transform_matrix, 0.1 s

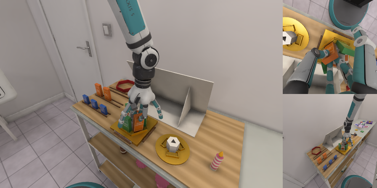R 440 -244 120, -9 7 -99, 61 79 0, 16, tips 0 -15 147, 89 -29 145, 9 13 147, -10 14 146, -89 -29 145. Base. Camera 107 -462 497, 71 44 -55, 52 -86 -2
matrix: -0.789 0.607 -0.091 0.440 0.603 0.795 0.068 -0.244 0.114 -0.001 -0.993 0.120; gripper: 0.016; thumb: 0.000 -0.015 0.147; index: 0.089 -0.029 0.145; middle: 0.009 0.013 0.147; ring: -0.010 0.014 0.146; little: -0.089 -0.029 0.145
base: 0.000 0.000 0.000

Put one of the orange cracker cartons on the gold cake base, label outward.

matrix: -0.792 0.607 -0.069 0.439 0.606 0.794 0.037 -0.242 0.078 -0.012 -0.997 0.115; gripper: 0.001; thumb: 0.000 -0.005 0.141; middle: 0.007 0.002 0.141; ring: -0.010 0.009 0.145
